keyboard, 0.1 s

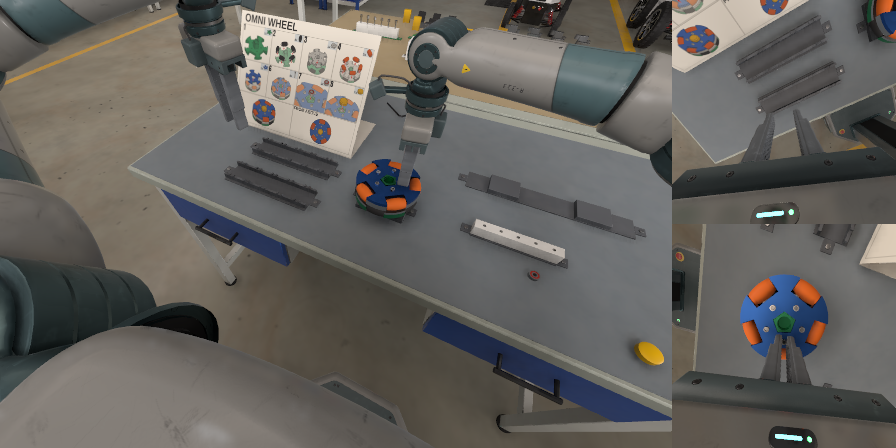R 153 432 457, 0 100 0, 30 0 95, 9. L -218 341 544, 0 100 0, 71 0 -70, 35. Base. Camera 525, 0 80 60, 100 0 0

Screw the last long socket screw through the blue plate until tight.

R> q7 z15
